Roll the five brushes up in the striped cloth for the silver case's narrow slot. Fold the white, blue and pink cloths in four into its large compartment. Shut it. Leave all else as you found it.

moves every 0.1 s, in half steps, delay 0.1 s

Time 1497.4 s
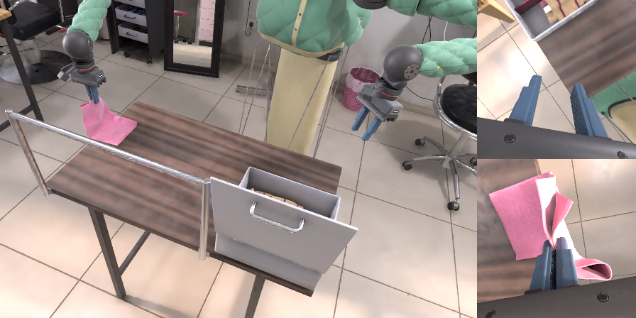C544 R389694516508600497407508535003e395611640 L602647438482598492460500591036e733577476

R527504493509500527500
R525506492511500526500
R523510494511500526500
R521514495511500526500
R521516495511500526500
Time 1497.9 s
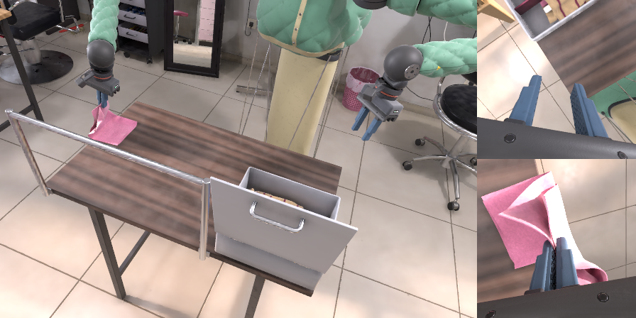C544 R397696513481598507408480535003e395613632 L603647438482598492460500591036e733577476

R521516493511500526500
R517516496509500527500
R517516496509500527500e505512447
R516518498510500524500
R516516496510500522500
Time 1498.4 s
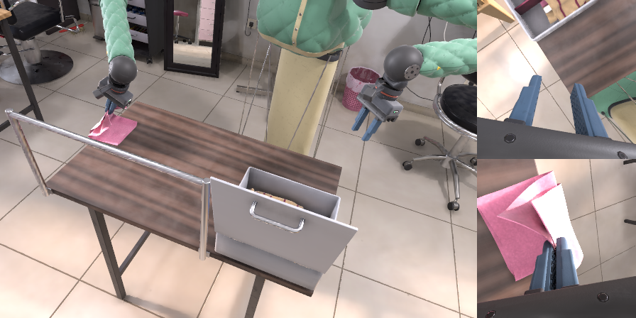C544 R401700511461591514415458532003e396616621 L603647438482598492460500591036e733577476

R512518499507500521500
R512516499507500519500
R508512500506500515500
R508512498505500513500
R504510499503500512500
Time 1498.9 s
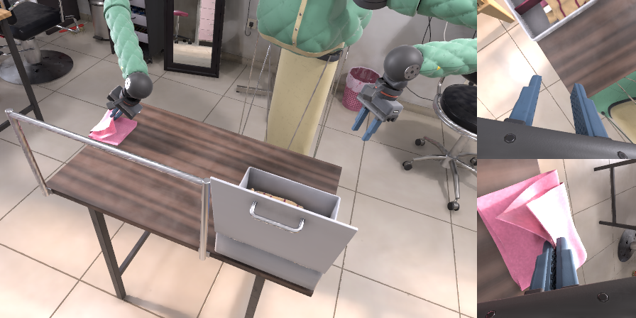C544 R405705510444580521425441528003e398620612 L603647438482598492460500591036e733577476

R506508500502500510500
R505504503502500508500
R502502501
hold
hold
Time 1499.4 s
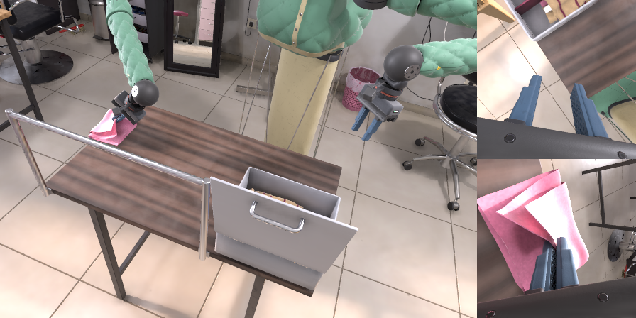C544 R406707509437575523430433527003e399622608 L603647438482598492460500591036e733577476

hold
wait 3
R504498501500500502500
R510498499501500504500
R514500497503500505500
R516502496504500507500
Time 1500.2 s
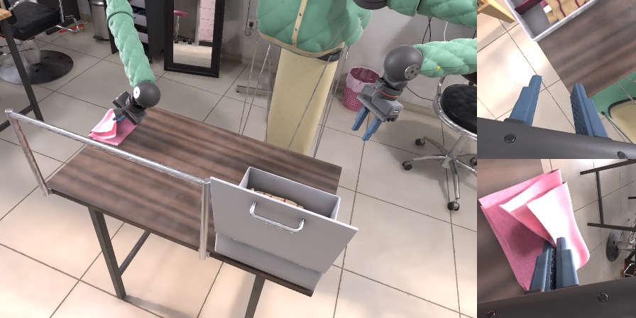C544 R407708509436574523431432526003e399622607 L603647438482598492459500591036e733577476

R516504496504500509500
R512506499502500510500
R508508500502500510500
R504510501502500510500
R500514502504500509500
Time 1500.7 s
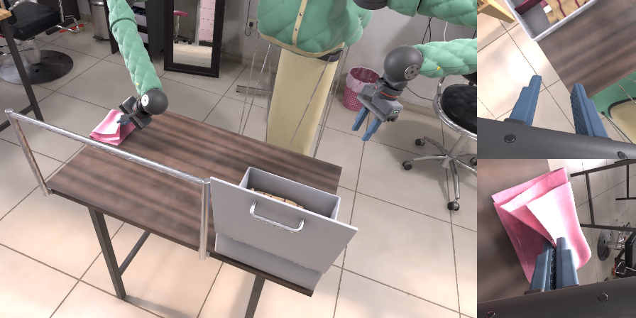C544 R411709508431568526437426524003e401625601 L603647438482598492460500591036e733577476

R499518504504500509500e510508473
R499520502502500508500
R497520503501500506500
R497518505501500504500
R497512505501500504500
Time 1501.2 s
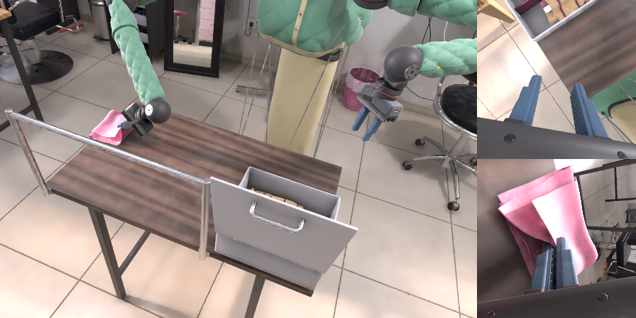C544 R410715508426561528443421522003e403627597 L603647438482598492460500591036e733576476

R499504502
hold
hold
hold
R504498499
R508500498
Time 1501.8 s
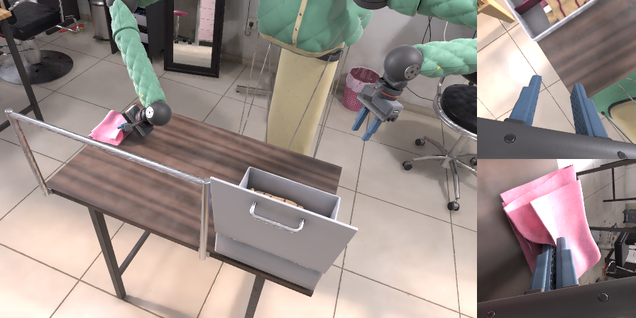C544 R410716508425560528444420522003e404628596 L603647438482598492460500591036e733576476

R506500500
hold
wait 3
R500498502500500500515
hold
hold
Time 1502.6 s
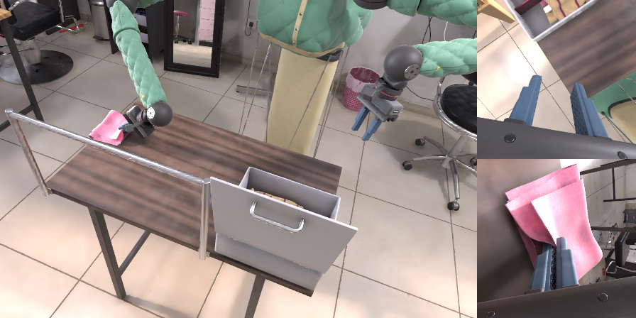C544 R411717507425560528444420522003e404629596 L603647438482598492460500591036e733576476

hold
hold
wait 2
R506496500
R514494497500500498500
R521492495
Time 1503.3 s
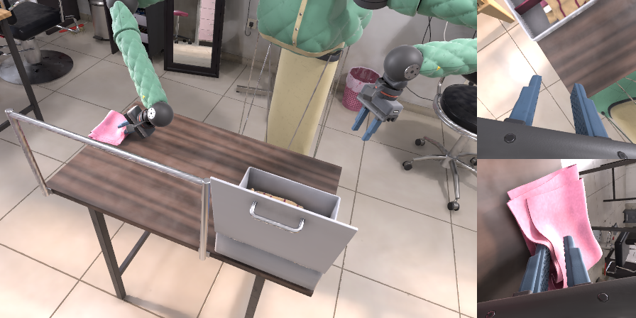C544 R412716507425560528444420522018e404629595 L603647438482598492460500591036e733576476

R523490494500500498500
R525490494497500497500
R521490495496500493500
R519488495496500491500
R516486496498500490500e500494492
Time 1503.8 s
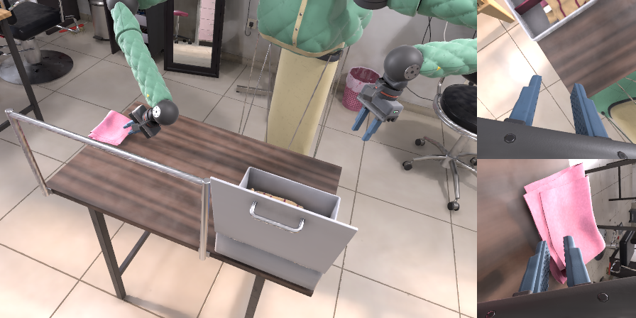C544 R418714505428564527440423523018e405630594 L603647438482598492460500591036e733576476

R514486497498500492500
R512484497496500493500
R508486500497500495500
R504490501499500496500
R502494501499500496500
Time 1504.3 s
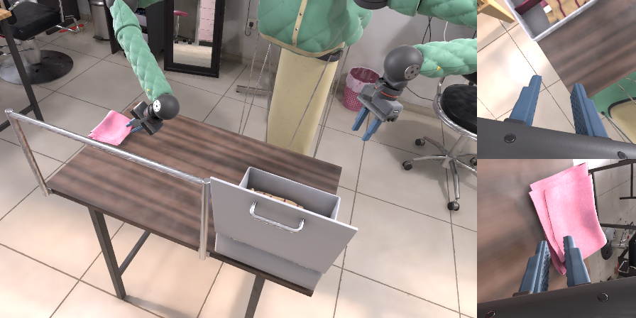C544 R421711504432569525436428525018e404628595 L603647438482598492460500591036e733576475

hold
hold
hold
R499492502499500496537
R499486502496500493500
R497482503495500489500
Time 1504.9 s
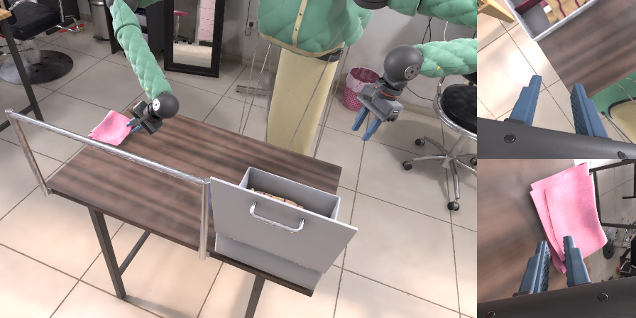C544 R422711504434571525434429525026e404628596 L603647438482598492460500591036e733576475

R497480505495500487500
R493478506494500483500
R491478506493500481500
R489478505491500480500
R487478507490500476500
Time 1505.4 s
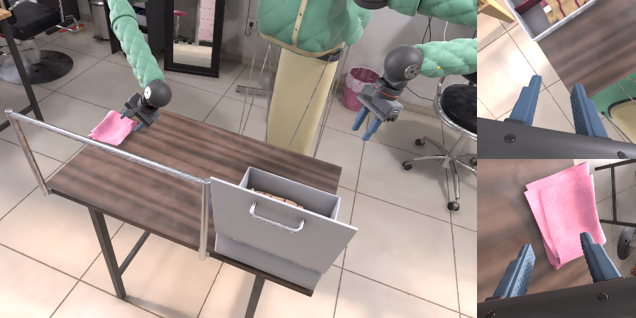C544 R420706504444580521425440528055e401625603 L603647438482598492460500591036e733576476

R485480508489500474500
R482480509489500472500e488480540
R478482512489500472500e489482544
R474482513489500472500
R472484513488500470500
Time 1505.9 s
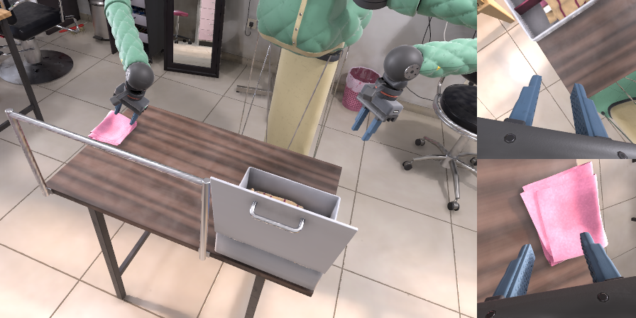C544 R416701506464593513414462533055e398620616 L603647438482598492460500591036e733577476

R470484514489500472500
R469486514489500472500
R469492514488500470500
R469494516488500470500
R469496514488500470500
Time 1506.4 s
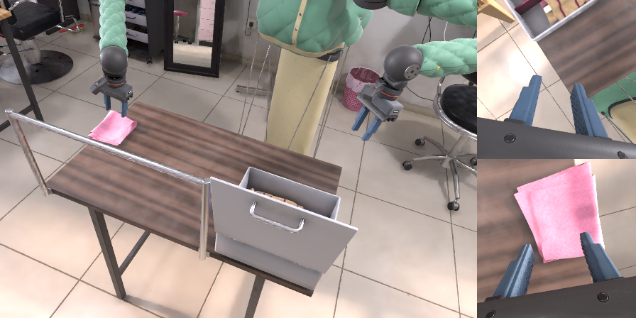C544 R409698508487599504407486535055e396618630 L603647438482598492460500591036e733577476

R469496514489500472500
R469498514489500472500
R467500515489500472500
R465502515488500470500e502502516
R467502517488500470500
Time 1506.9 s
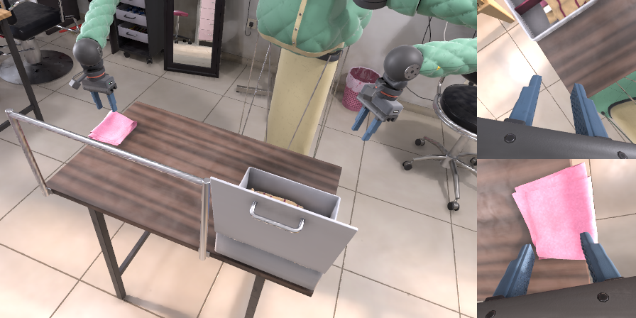C544 R401698511514599495407515535055e397617639 L603647438482598492460500591036e733577476

R467502517489500472500
R469504514489500472500
R467502515489500472500
R469506514489500472500
R469506514489500472500
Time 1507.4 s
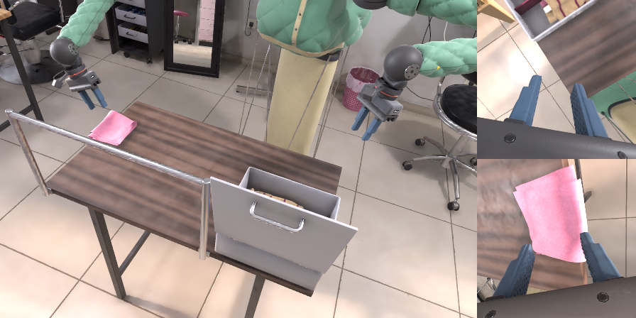C544 R391699515542589484416545531055e398619643 L602647438482598492460500591036e733577476

R469512514488500470500
R467516515489500472500
R469522514489500472500
R469524514489500472500
R476526512489500474500
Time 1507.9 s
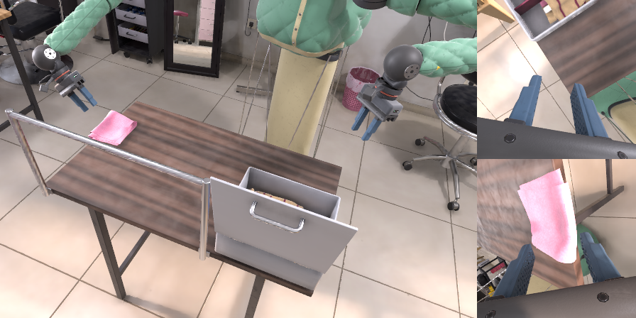C544 R382703518564573476431568526055e400626641 L602647438482598492460500591036e733577476

R484526510490500476500e510534458
R493524506490500478500
R499520502493500479500
R502522500493500481500
R504524501494500483500
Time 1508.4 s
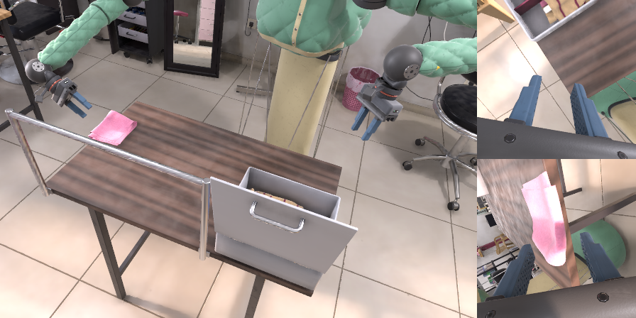C544 R378710520578555470449584519055e403635634 L602647438482598492460500591036e733577476

R506524500494500485500
R506520500495500487500
R506518499495500489500
R506516500495500489500
R506512500496500491500
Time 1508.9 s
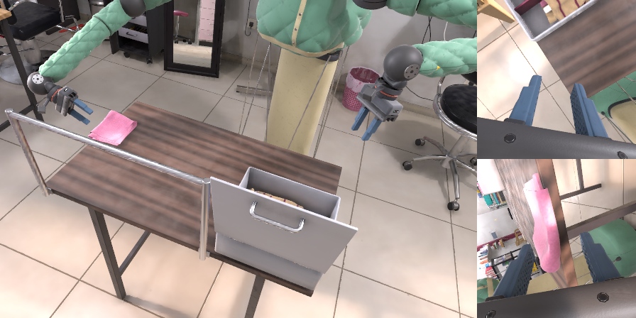C544 R379716520585542468461591514055e406642627 L602647438482598492460500591036e733577476

R506510500499500494500
R502502500
hold
hold
hold
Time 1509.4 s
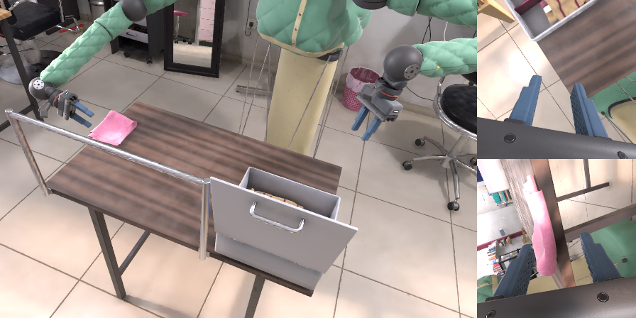C544 R380719519587537467465593513055e408645624 L602647438482598492460500591036e733577476

R510498498
R519500495
R527502491
R529504491
R532504490e504506491
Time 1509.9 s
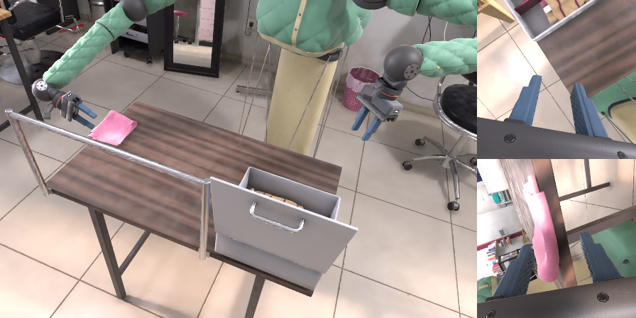C544 R384720518587538467465593513055e408646626 L602647438482598492460500591036e733577476

R532502490e504504493
R532500488e504506493
R531502490
R525500494
R516498498
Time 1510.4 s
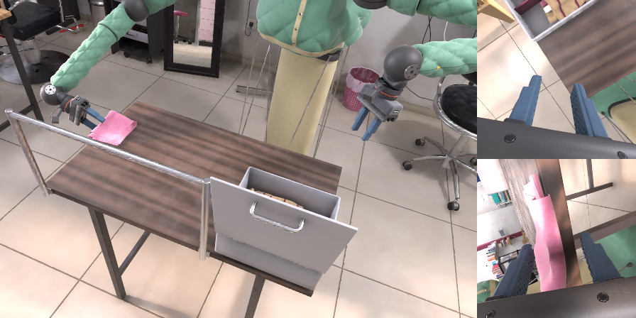C544 R392721514587538467465593513055e408646628 L602647438482598492460500591036e733576476

R508498500
hold
hold
R500498502500500498497
hold
hold
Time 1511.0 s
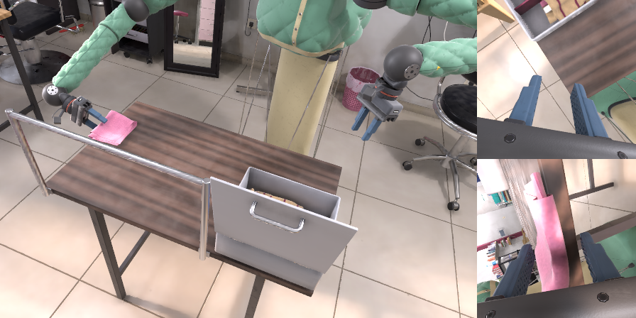C544 R394721514587537467465593513055e409647628 L602647438482598492460500591036e733576476

R500498502500500500497
hold
R500498502500500500497
hold
R500496502498500500497
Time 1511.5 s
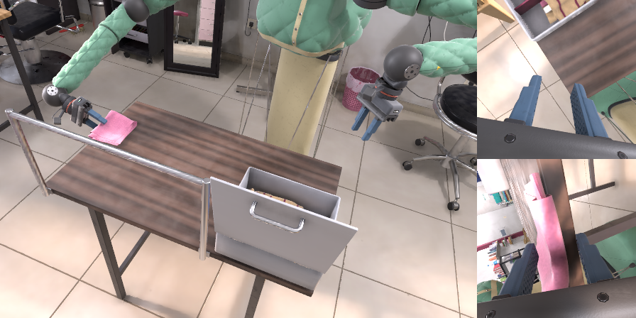C544 R394721514587537467466593513046e409647628 L602647438482598492460500591036e733576476

hold
R500498502500500500497
hold
R500498502500500500497
hold
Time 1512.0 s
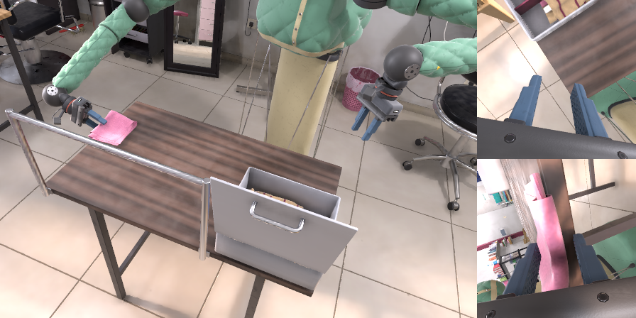C544 R394721514587537467466593513040e409647628 L602647438482598492460500591036e733576476

R500496502500500500497
hold
R500498502500500500497
hold
R500498502500500500497
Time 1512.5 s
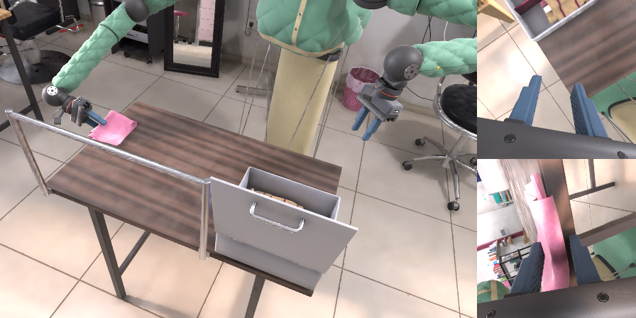C544 R394721514587537467466593513031e409647628 L602647438482598492460500591036e733576476

hold
R503496503500500500497
hold
R500498502498500500497
hold
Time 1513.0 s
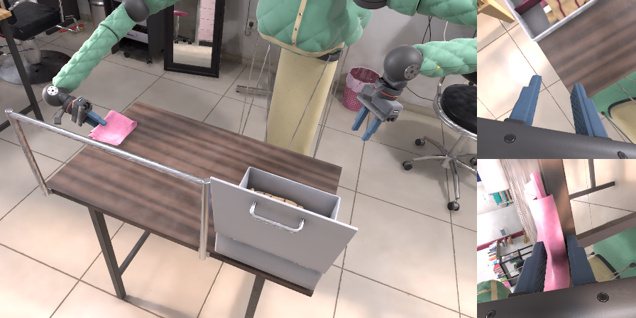C544 R394721514587537467466593513025e409647628 L602647438482598492460500591036e733576476

R500498502500500500497
hold
R500498502500500500497
hold
R500496502500500500497
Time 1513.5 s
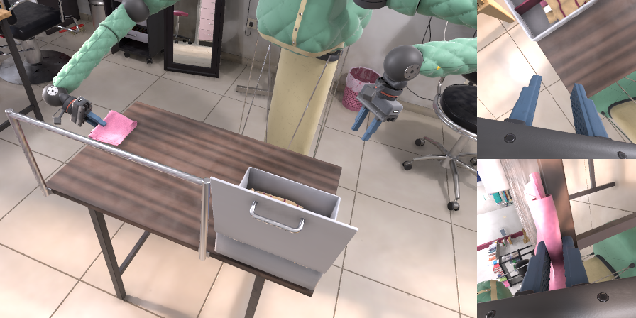C544 R394721514587537467466593513016e409647628 L602647438482598492460500591036e733576476

hold
R500498502500500500497
R500498502
hold
hold
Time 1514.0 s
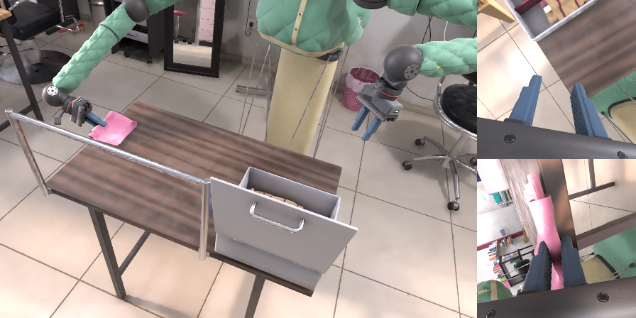C544 R394721514587537467466593513012e409647628 L602647438482598492460500591036e733576476

hold
R500498502500500500497
hold
hold
R500496502498500500496
hold
R500498502500502500504
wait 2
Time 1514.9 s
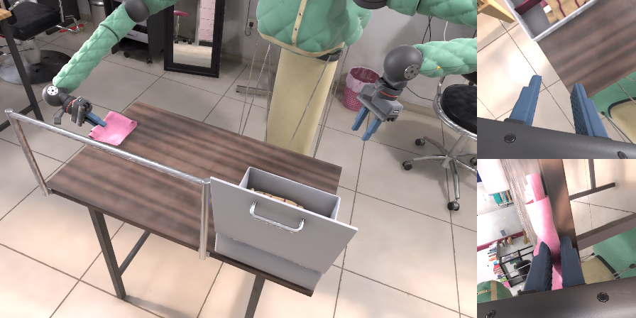C544 R394721514587537467466593513011e409647628 L602647438482598492460500591036e733576476

hold
R500496502500500500490
hold
hold
R501498504
hold
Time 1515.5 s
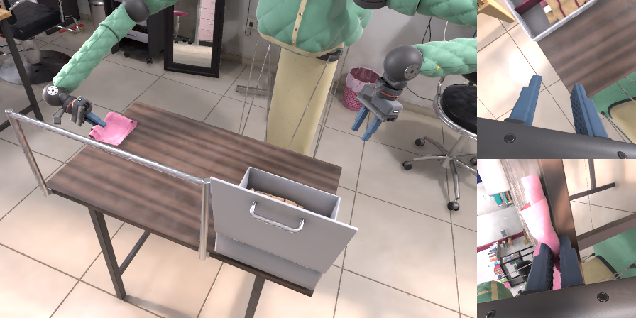C544 R394721514587537467466593513009e409647628 L602647438482598492460500591036e733576476

hold
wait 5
R500498502500500502505
hold
R500496502500500500505
hold
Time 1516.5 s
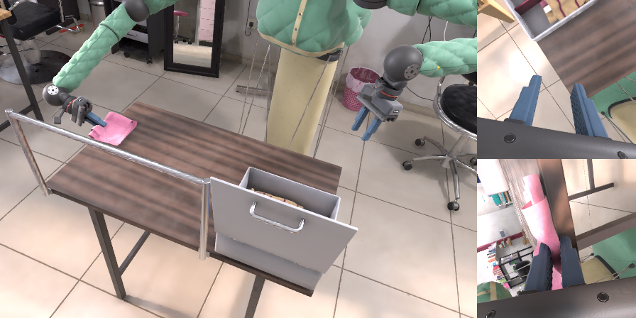C544 R394721514587537467465593513011e409647629 L602647438482598492460500591036e733576476

R500498502
hold
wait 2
R500492502500500502500
R500488502501500504500
R500484502502500508500
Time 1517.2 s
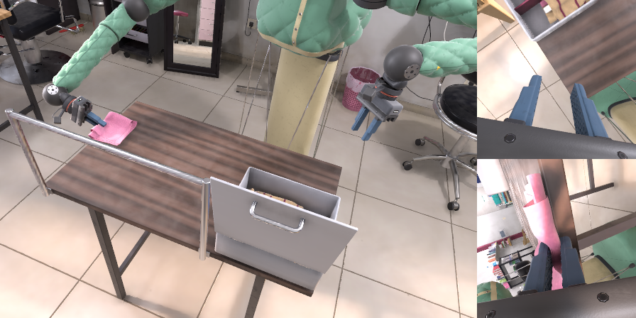C544 R394720514586538467465593514011e409647629 L602647438482598492460500591036e733576476

R500482502502500508500
R499478502502500510500
R499476502503500512500
R499472502505500513500e487474505
R500472502505500513500e484470504
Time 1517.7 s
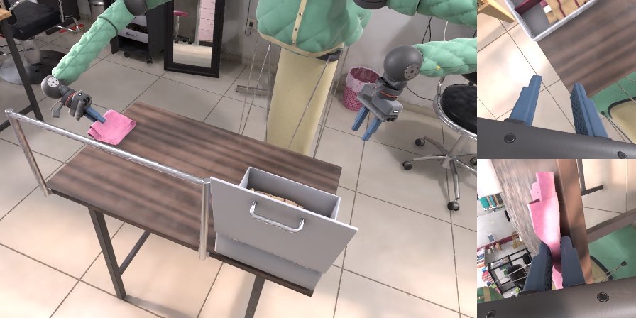C544 R393716514583545468458589516011e407643633 L602647438482598492460500591036e733576476

R500470502505500513500e487474505
R501472504505500513500
R502470501505500513500
R502472501503500514500
R506472499503498514500
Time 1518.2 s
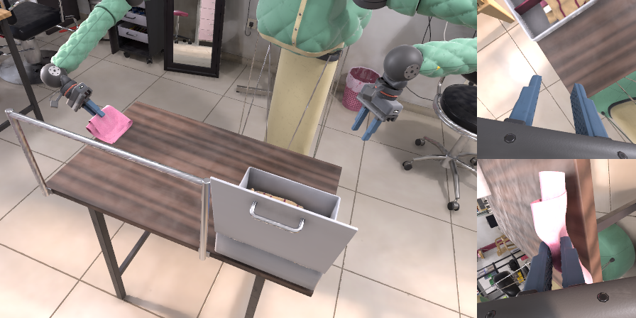C544 R394709514576558471446582520011e403635638 L602647438482598492460500591036e733577476

R506472499505500513500
R510472498505500513500
R512474497505500513500
R514472497505500513500
R512472497505500513500
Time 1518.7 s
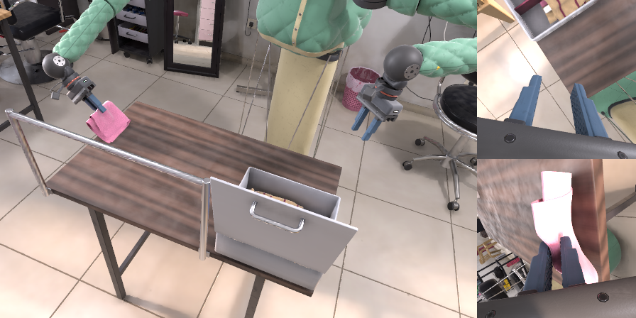C544 R396702513568568474436573524011e401629641 L602647438482598492460500591036e733577476

R514472497505500513500
R515472494505500513500
R515470494503500514500
R515472494503500514500
R518472491505500513500e492482485
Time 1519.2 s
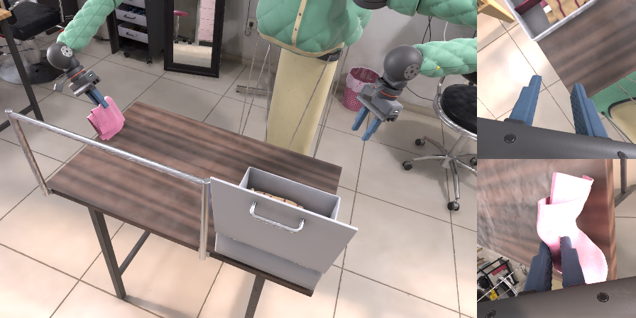C544 R399696511559577477428564527011e399624643 L602647438482598492460500591036e733577476

R522470488505500511500e491480482
R523470486505498511500e495490481
R525472485505498511500e497496480
R525474485504500509500e496496478
R522476488502500508500e495492481
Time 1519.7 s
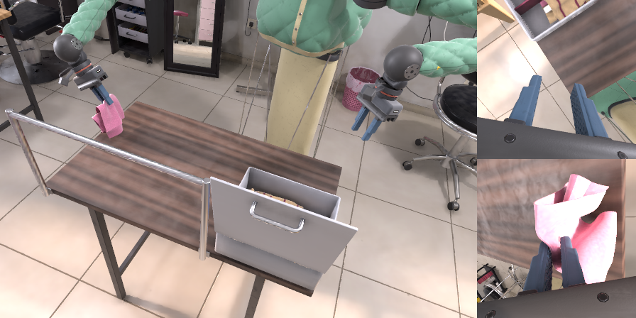C544 R405689507551584481421554529011e397619641 L602647438482598492460500591036e733576476

R515482492501500506500
R511486495501500504500
R506492499500500502500
hold
hold
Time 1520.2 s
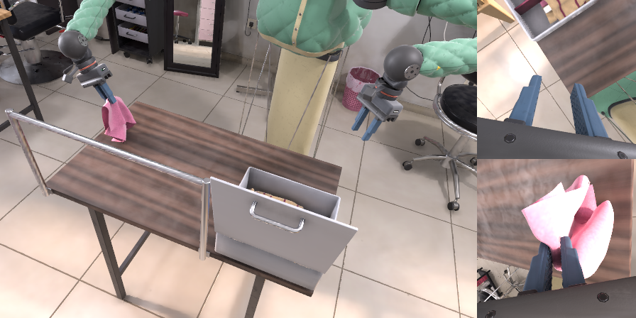C544 R409685505547586482419551530011e397617640 L603647438482598492460500591036e733577476

hold
hold
hold
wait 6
R502490500500496506500
R503482497501492510500
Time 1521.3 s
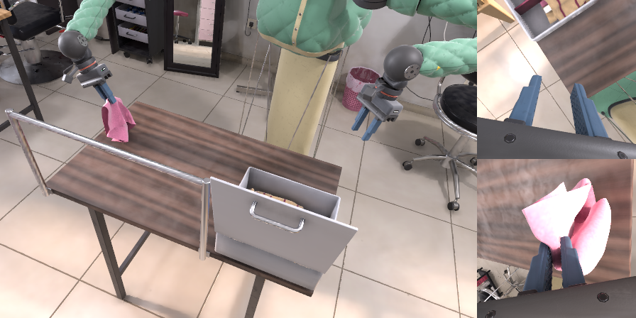C544 R408686505547586482419551530011e397617640 L602647438482598492460500591036e733577476

R507472494500488515500
R506470492500484516500
R506466492499484519500
R506468492498484517500
R506468492500484516500
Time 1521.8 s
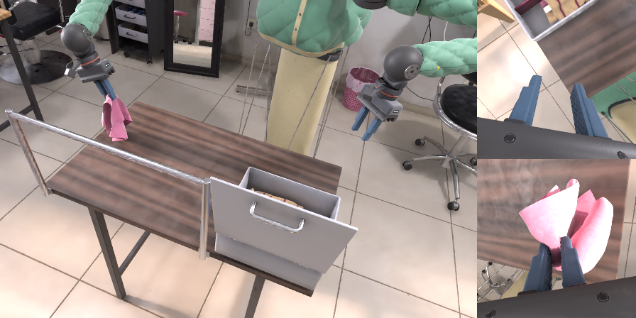C544 R410680503537592486410540521011e396614637 L603647438482598492460500591036e733577476

R504470493500484516500
R505476495500488515500
R503482497500492508500
R502490500499496504500
hold
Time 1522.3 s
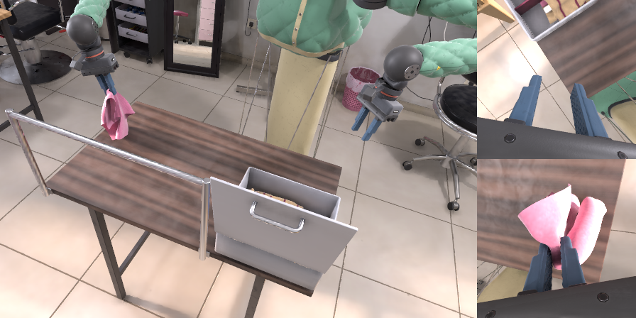C544 R411673501527596490404528509011e395611633 L603647438482598492460500591036e733577476

hold
hold
hold
hold
hold
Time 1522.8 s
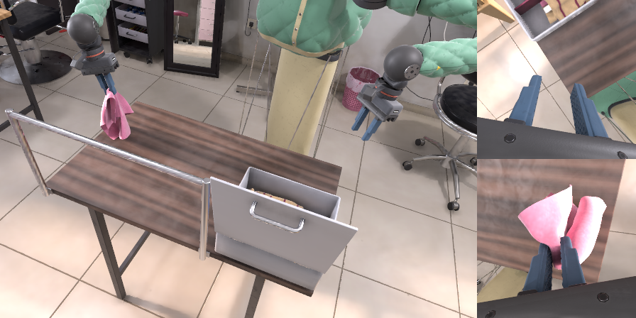C544 R411673501526596490404527509011e395611633 L603647438482598492460500591036e733577476

hold
hold
hold
hold
hold
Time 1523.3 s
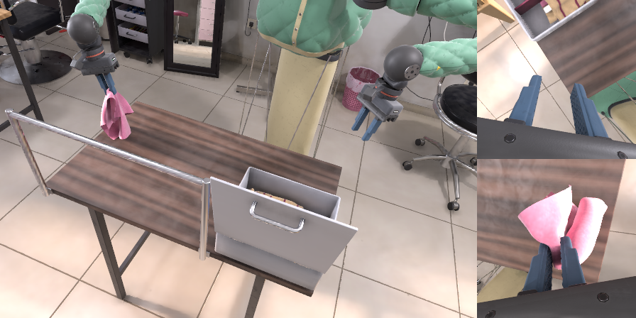C544 R411673501526596490404527509011e395611633 L603647438482598492460500591036e733577476

hold
R500492502500496500500
R502488500500492502500
R503482495499488504500
R503480495500486506500
R504476493498484507500
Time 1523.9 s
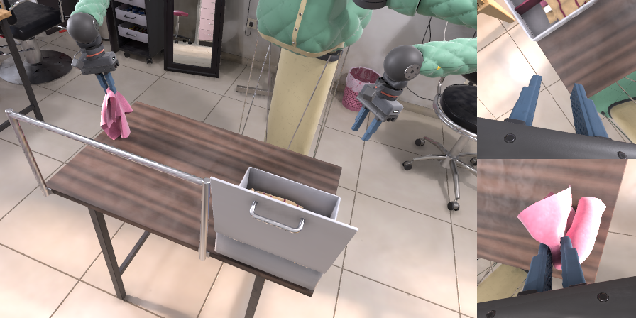C544 R411671500525596491403525504011e394611632 L603647438482598492459500591036e733577476

R506474492498482507500
R506470492498478509500
R506470490498476509500
R505468488499476511500e496484470
R506470490499476511500
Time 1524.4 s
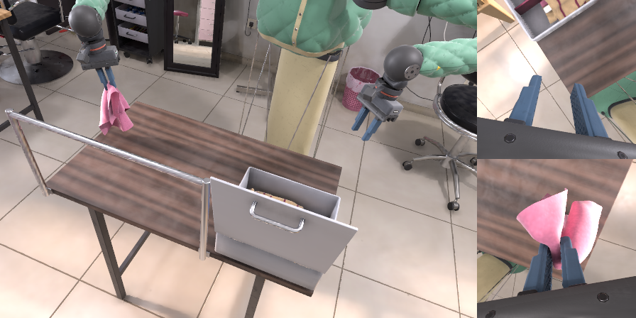C544 R413665498520598493403519488011e394608627 L603647438482598492460500591036e733577476

R505470488499474511500
R506474490498474509500
R505474488498474509500
R503476489498476509500
R503478489500476506500
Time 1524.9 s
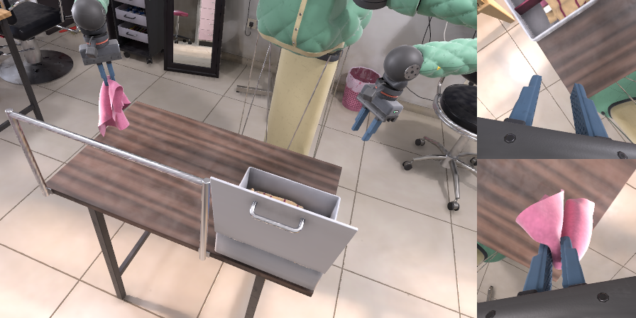C544 R414658494512599496408509463011e393604622 L603647438482598492460500591036e733576476

R506480490499474504500
R506478490499474504500
R506478490499474504500
R505478488501472504500
R503480489501472504500
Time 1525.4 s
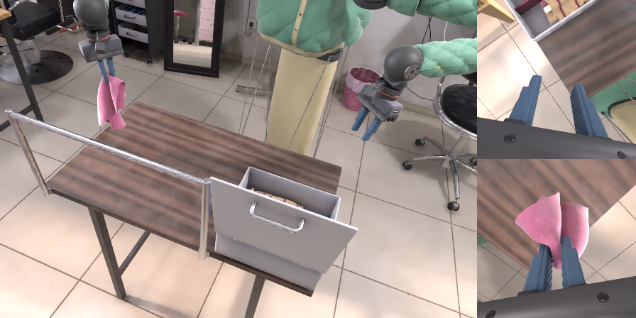C544 R415653490508600497417505445011e393602617 L603647438482598492460500591036e733576476

R503482489499474504500
R503482489499474502500e501486471
R503482489499474502500e501490473
R503482489499474504500e502494475
R504484491499476504500
